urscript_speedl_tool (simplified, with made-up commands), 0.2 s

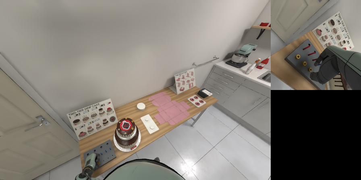R -309 973 192, 30 94 16, -48 0 88, 15, tips 19 33 149, 21 80 150, 8 53 89, -13 49 80. Base. Head 13 42. Camera 1816, 0 67 74, 100 0 0

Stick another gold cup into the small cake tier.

speedl(in_tool([0.019, 0.000, 0.053, 0.00, 0.00, 0.00]), a=5)
rq_move(242)
set_thumb([0.000, 0.015, 0.000])
set_index([0.000, -0.021, 0.000])
set_middle([0.000, 0.000, 0.000])
set_ring([0.000, 0.000, 0.000])
set_base([0.000, 0.000, 0.00])
set_head([0.00, 0.00])
